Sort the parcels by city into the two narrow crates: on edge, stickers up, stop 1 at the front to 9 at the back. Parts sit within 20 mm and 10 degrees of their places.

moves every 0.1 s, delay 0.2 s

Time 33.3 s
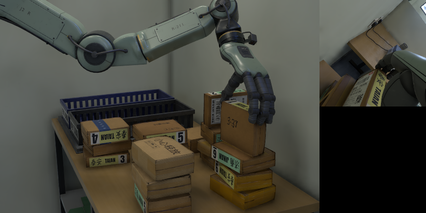C516 R550577500485599492544499410115t520473639i527634643m505633646r484632643e458544530

Rt500511503i500490504m500492503r500495502
Rt500511503i500490504m500492503r500494502
Ri500489504m500491502
Rt498507502i500488505
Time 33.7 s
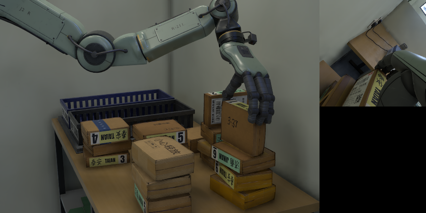C516 R550577500485599491544499410115t521479642i527633644m505631647r484626645e458544530

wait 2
R500496500e501495500
R500489500e501487500
R500480500e501480500
R500473500e502477500
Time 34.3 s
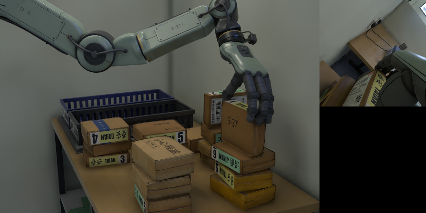C516 R550575500485599491544499410115t520478642i528633645m505630648r484625645e458542530

R500474500e502478500
R500478500e501480500
R500482500e500481500
R500482500e500481500
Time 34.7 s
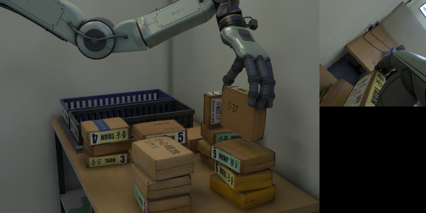C516 R550565500485599492544499410115t520478642i528633645m505630648r484625645e459532530

R499482500e500481500
R499485500e499482500
Re499489500
hold
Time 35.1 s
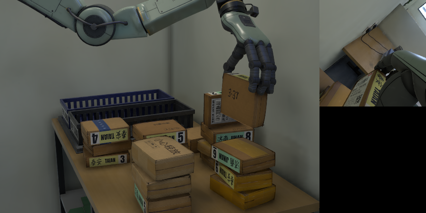C516 R550557500485599492544499410115t520478642i528633645m505630648r484625645e458524530

hold
hold
hold
R499492507500496500500t498506502i499488504
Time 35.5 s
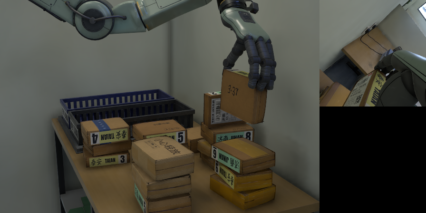C516 R550557500485599492544499410115t520478642i528633645m505630648r484625645e458523530

R500485515500490500500
R499479528500481500500
R498476540500474500500
R495483548500471500500
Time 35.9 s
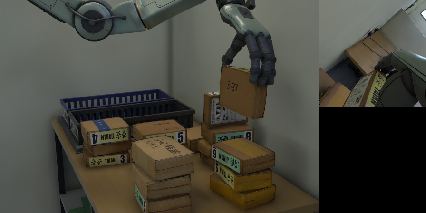C516 R550551507487599490558499419115t520478642i527632645m505630648r484625645e456526532

R492492551500469500500
R488498553500468500500
R485499554500469500500
R481500555500469501500
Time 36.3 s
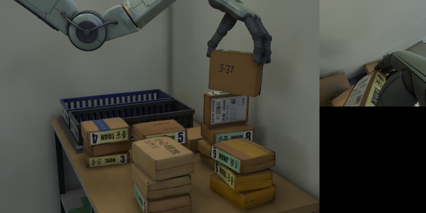C516 R547547526493599484586498449115t520477642i527632645m505630648r484625645e448535539

R477500556501469501500
R472500556501468500500
R467501555501468500500
R463501553501469501500
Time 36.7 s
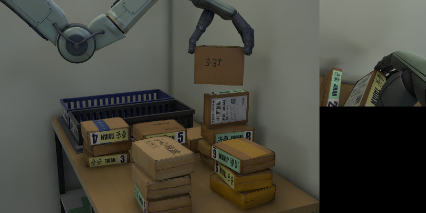C516 R537546550501598482600498495115t520477642i527632645m505630648r484625645e438543544

R459500552501469501500
R454500549501469501500
R450501547501468502500
R446500544501468502500
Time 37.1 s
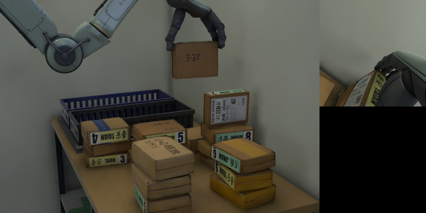C516 R520546573510598484591498542115t520477642i527632645m505630648r484625645e428550547

R442500539501469501500
R439501535501469502500
R436504531500468502500
R433513526500468502500
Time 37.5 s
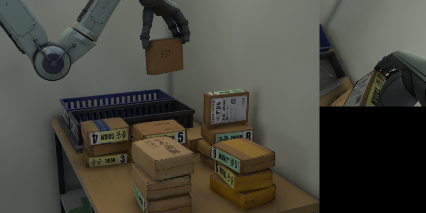C516 R492547593516598491555498583115t520477642i527632645m505630648r484625645e419555548

R431524521500468502500
R430536515500468502500
R429545510501469502500t498506501m501492502
R431547504501470503500
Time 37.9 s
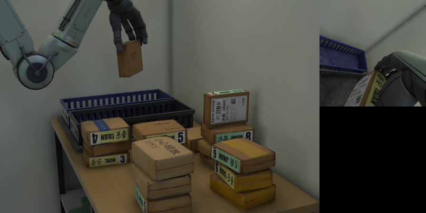C516 R466554602519598498515499599115t520477642i527632645m505630648r484625645e402562544

R436543499500472502500
R452533497500479502500
R470522497500487502500
R487511498500494502500
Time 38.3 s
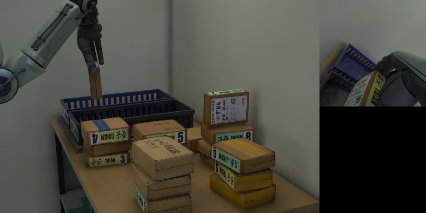C516 R435574603517598507469499595115t519477641i527632645m506629649r484625645e381567533

hold
R500500500
R500500500
hold
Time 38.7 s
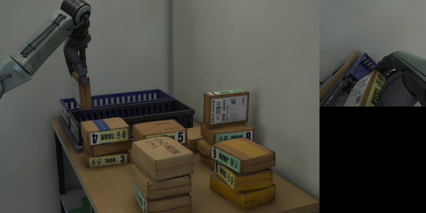C516 R431577602515599508464498593115t519477641i527632645m506629649r484625645e378567532

R500500501499500501500
R500502502498499503500
R501509503497499504500
R501516503497499504500
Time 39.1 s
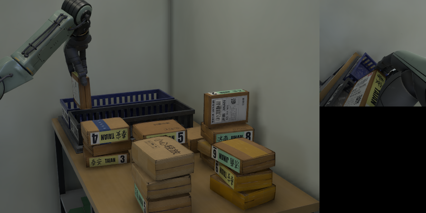C516 R431577602513599506463499593115t519477641i527632645m506629649r484625645e380567533

R500523502498500502500
R499529500499500500500
R499532499
R500532500
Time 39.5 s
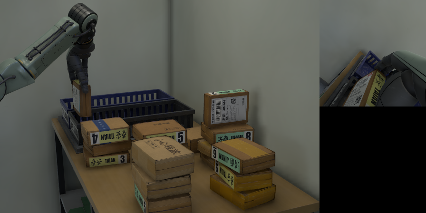C516 R431589603510600503462501593115t519477641i527632645m506629649r484625645e378567532

R500532500
R499530499t500507501i498489503
R497522499
R495513498
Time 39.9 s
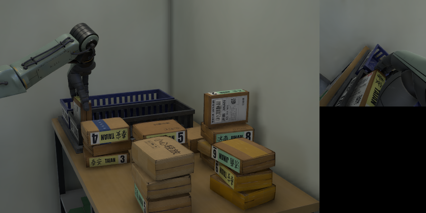C516 R431602603510600503462501593115t519477641i527632645m506629649r484625645e374567529

R494505498
R494502498
R497501499
R499502499
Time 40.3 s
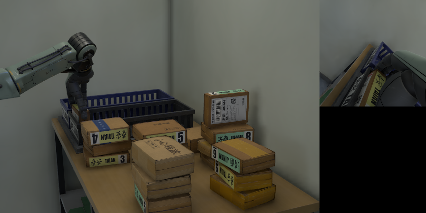C516 R429606602510599503462501593115t520477641i527631645m505629649r484625645e371567527

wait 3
Rt503503502i500495502m501496501
R500500499t499500500i500500501m500500501
R501500498t500500499i500501500m500501500r500501500
Rt499500499i500500499m500501499
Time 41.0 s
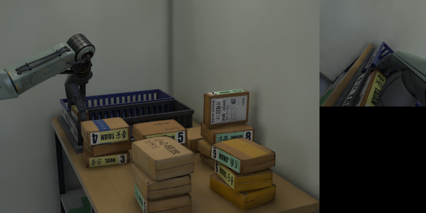C516 R429606602510599503462501593115t520476641i527633645m505630649r484625645e370567526

R500500498t500499499r500502500
R500499498t500498499i500499499m500500499r500502499
Rt499494497i500503497m500504496r500505497
Rt496490496i500509494m500507494r500508495
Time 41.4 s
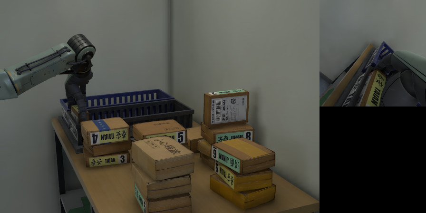C516 R429607601510599503462501593115t520475640i527634643m505632648r484627645e370567526

Rt498492496m500512491r500508495
R501500500t500498498i500505497m500508494r500508494
R501499500t502503501m500504497r500509494
R500493500t501503502
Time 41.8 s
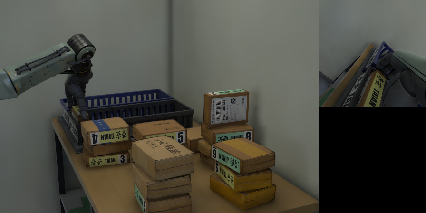C516 R429606601510599503462501593115t518465635i527642638m505642640r484635640e370567526

R502486499500501500500m500499500
R512478498500505499500t500501500
R526474497501511498500
R543482495501519497500
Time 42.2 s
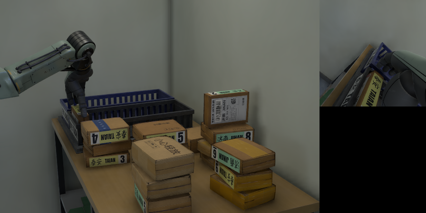C516 R432600601511599503466501594115t519469637i527642638m505643638r484643635e372567528

R556492494500525496500m500501500
R563498493500528495500t500499500
R565500493500528494500
R565501493499529493500
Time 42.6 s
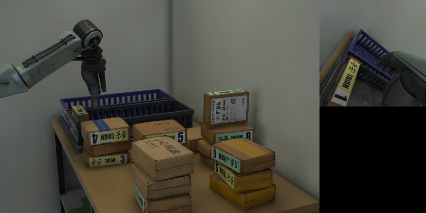C516 R451595599515599500495501600115t519470637i527643638m505643638r484643634e379567532

R566501494498529493500
R566501494498528493500
R565503494497528494500
R563511494496528494500
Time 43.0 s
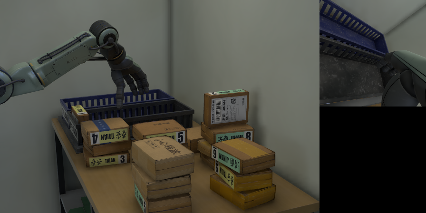C516 R481595596521597490538501593115t519469637i527643638m505643638r484643634e390566537

R561520495496526494500
R552525496497522495500
R542527497497518496500
R538529497497516496500
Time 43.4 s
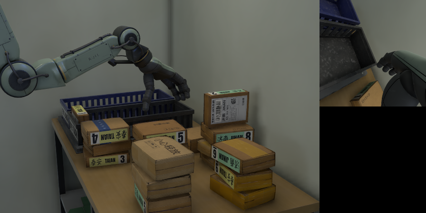C516 R511603593520595475575502567115t519469637i527643638m505643638r484643634e405561545

R533526497498514496500
R527522498498512497500
R518515499498507498500
R507507500499502498500
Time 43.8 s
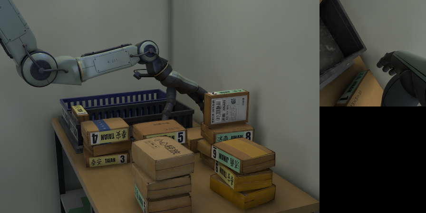C516 R524613592517593468587501550115t519469637i527643638m505643638r484643634e416556551

hold
hold
R499500500500500500500
hold
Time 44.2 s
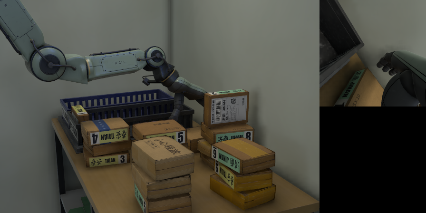C516 R527615592517593467589500546115t519469637i527643638m505643638r484643634e417555552

hold
R501503499
R501508497m500499500
R502513495
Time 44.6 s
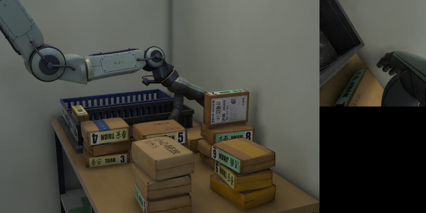C516 R527616591517593467589500546115t519469637i527643638m505643638r484643634e417555552

R503517494
R503515494
R502509496
R500504498
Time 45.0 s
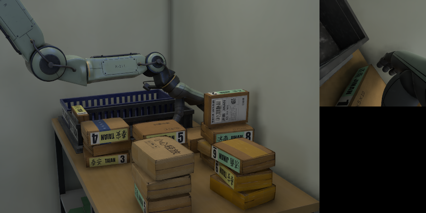C516 R528622589517593466589501546115t519469637i527643638m505643638r484643634e418554552

hold
hold
Rt500502500i500499501m500499501r500498501
Rt500505503i500495504m500496504r500495504
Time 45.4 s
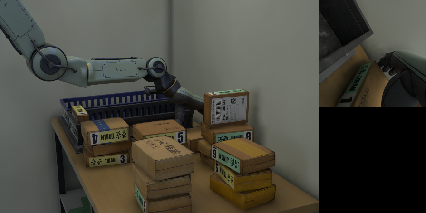C516 R529624589517593467589500546115t519469637i527643638m505643638r484643634e418554552

Rt500505503
Rt500505503i500494504m500495504r500495504
Rt500502501i500494504m500494504r500494504
Ri500495503m500494503r500494504
Rt500501501i500500499m500494503r500494503
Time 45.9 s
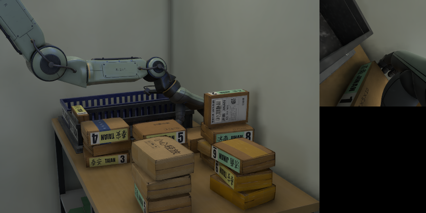C516 R529623589517593467589500546115t519476641i527636643m505636644r484636640e418554552

Rt500503502i500502499m500495503r500494503
Rm500496503r500495503
Rt500504503m500496503r500496502
Rt500505503m500495502r499500500
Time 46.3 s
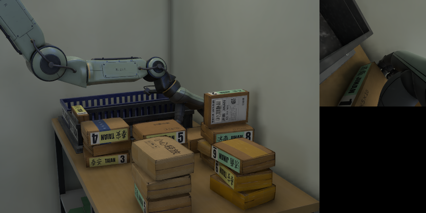C516 R529624589517593467589500546115t519478642i527636643m505630647r484630643e418554552

Rt500506503m500494501r500501499
Rt501505501i500495502m500498500r500499500
Rt501511502i500492503m500496500
Rt501516504i500489504m500493501
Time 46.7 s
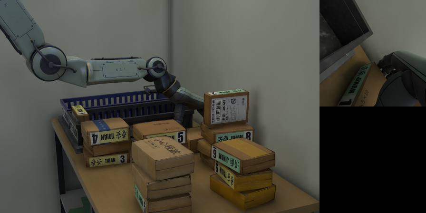C516 R529623589517593467589500546115t519480644i527637643m505628649r484629644e418554552

Rt500516504m500492501r500497501
Rt499514503
Rr500497501
Rt499513503m501492501
Rm501491501r500496501
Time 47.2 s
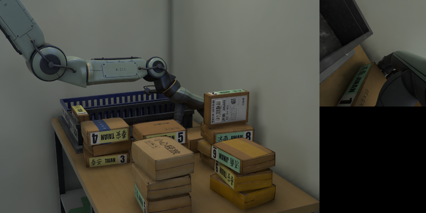C516 R529623589517593467589500546115t520486646i527632645m505628649r484628644e418554552

hold
R500499500
R500494500
R501486500
R501472500t497512502
R500460500
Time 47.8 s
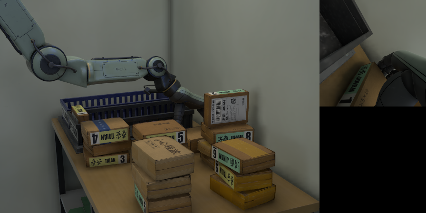C516 R529622589517593467589501546115t521485646i527632645m505628649r484628644e418555551

R499454500
R499452498502500501500
R496451490507501503500
R492451481513501506500t496510501m500490501
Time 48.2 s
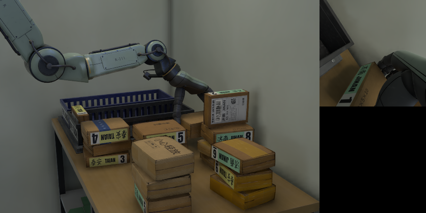C516 R528602588517593468589500546115t521486646i527631645m506629649r484628644e417555551

R487451471519502510500
R484452464524502512500
R483454461526502513500m500488502
R482454461527502513500
